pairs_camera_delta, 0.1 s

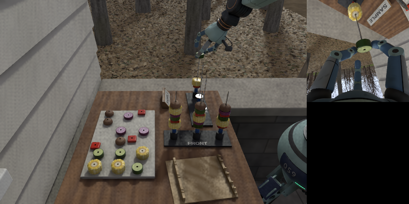R 216 -229 1049, -41 51 76, -91 -25 -32, 44, tips 0 -9 147, 37 22 147, -33 19 147. Base. Camera 656, -1 -82 -57

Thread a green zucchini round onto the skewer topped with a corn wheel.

position x=+0 y=+11 z=+7 grip=-15 thumb thumb_x=+0 thumb_y=+2 thumb_z=-1 index index_x=-5 index_y=-3 index_z=-1 middle middle_x=+0 middle_y=+0 middle_z=+0 | base forward=+0 left=+0 turn_left=+0.0
